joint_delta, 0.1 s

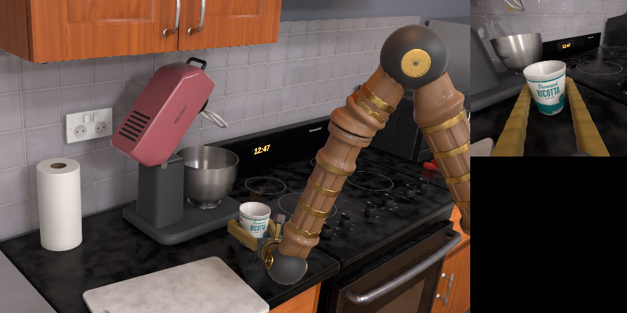R joints -34 28 136 68 -71 166, 762 158 45, 84 -49 -22, -50 -86 -1, 86. Camera -183 1186 806, 66 -66 -36, -68 -73 8

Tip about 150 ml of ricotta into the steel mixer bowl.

R502476497506518467490
